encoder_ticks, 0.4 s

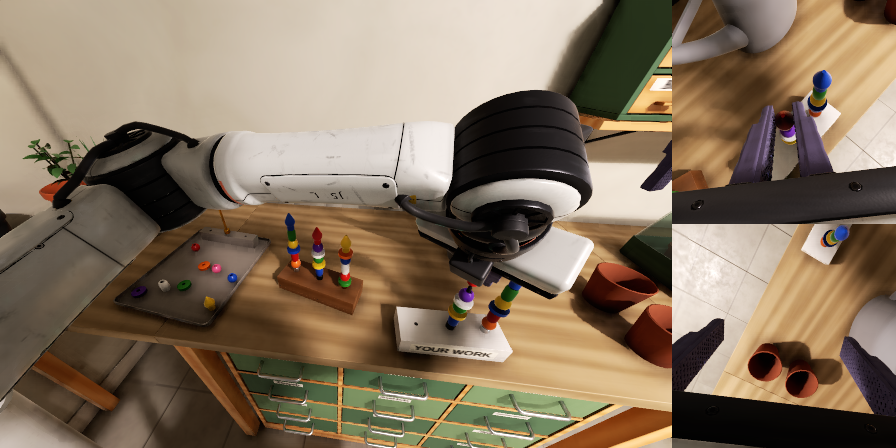R joints 155 55 -125 84 -58 115 -85, 392 -387 327, 0 0 -100, 94 34 0, 128. L joints 101 -1 -79 101 -110 82 65, 414 -180 191, 47 -40 -79, -65 -76 0, 20. Torso joints 307. Base. Head 6 35. Camera 158 9 443, 81 9 -57, 10 -99 0
3813,2668,623,3001,1389,3352,1082,128,3203,2032,1155,3202,793,2978,2782,20,307,0,0,2048,2116,2446

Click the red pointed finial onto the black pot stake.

3813,2668,623,3001,1389,3352,1082,128,3188,2034,1138,3215,773,2967,2794,0,307,0,0,2048,2116,2446
